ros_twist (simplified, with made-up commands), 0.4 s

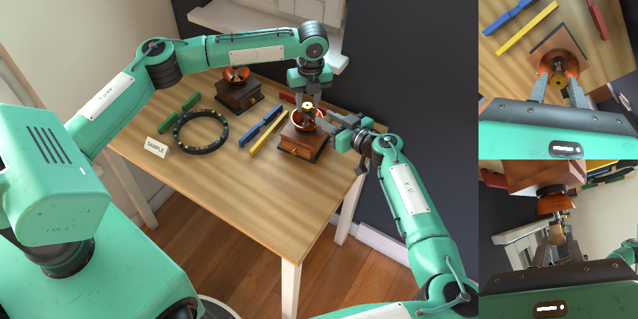R 723 -21 163, 20 96 -21, -98 21 2, 29. L 736 45 164, -1 -1 -100, 78 -62 0, 36. Base. Camera 90 -375 908, 40 47 -79, 67 -74 -9

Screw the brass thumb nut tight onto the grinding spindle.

right_twist: {linear: {x: 0.000, y: 0.000, z: 0.000}, angular: {x: 0.00, y: 0.00, z: 0.00}}
right_gripper: {position: 0.029}
left_twist: {linear: {x: 0.000, y: -0.001, z: 0.002}, angular: {x: 0.01, y: 0.00, z: 2.05}}
left_gripper: {position: 0.036}
cmd_vel: {linear: {x: 0.000, y: 0.000}, angular: {z: 0.000}}
